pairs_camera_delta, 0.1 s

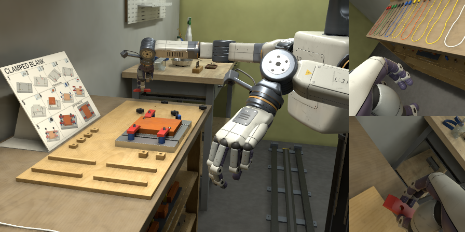R -149 -127 1866, -2 96 26, -18 -26 95, 19, tips 16 32 123, 24 66 125, 6 65 125, -10 41 56, -22 42 51. L 103 115 769, -6 96 27, 73 -14 67, 32, tips 15 -23 124, 23 -70 126, 6 -70 125, -10 -40 66, -22 -39 59. Base. Camera 494, 3 -96 -29

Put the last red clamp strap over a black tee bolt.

R: position x=+12 y=-17 z=-33 rotation rx=+0.2 ry=-4.6 rz=-1.4 grip=-14 thumb thumb_x=+2 thumb_y=+20 thumb_z=-7 index index_x=-1 index_y=-11 index_z=-3 middle middle_x=-1 middle_y=-10 middle_z=-4 ring ring_x=+0 ring_y=+1 ring_z=+0 little little_x=+1 little_y=+0 little_z=+0 | L: position x=+0 y=+0 z=+0 grip=-1 thumb thumb_x=+0 thumb_y=+0 thumb_z=+0 middle middle_x=+0 middle_y=+0 middle_z=+0 ring ring_x=+0 ring_y=+0 ring_z=+0 little little_x=+0 little_y=+0 little_z=-1 | base forward=+0 left=+0 turn_left=+0.0
